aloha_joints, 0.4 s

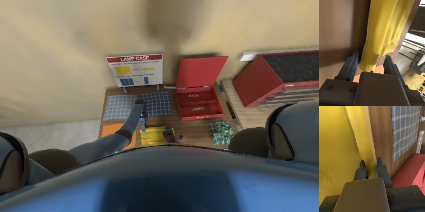R joints -51 -27 95 -48 -48 -12, 332 -99 28, 71 0 -71, 71 0 71, 23. L joints -15 17 54 11 -111 -74, 346 100 37, -66 -1 -75, -75 -1 66, 58. Torso joints 834. Base. Head -6 63. Camera 93 -6 920, 45 -5 -89, -10 -99 0
[-0.269, 0.294, 0.951, 0.197, -1.943, -1.288, 0.61, -0.890, -0.472, 1.664, -0.838, -0.831, -0.212, 0.25, 0.834, 0.000, 0.000, 0.000, -0.102, 1.098]

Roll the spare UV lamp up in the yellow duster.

[-0.268, 0.336, 0.828, 0.207, -1.921, -1.299, 0.49, -0.890, -0.472, 1.665, -0.838, -0.829, -0.211, 0.20, 0.834, 0.000, 0.000, 0.000, -0.102, 1.098]
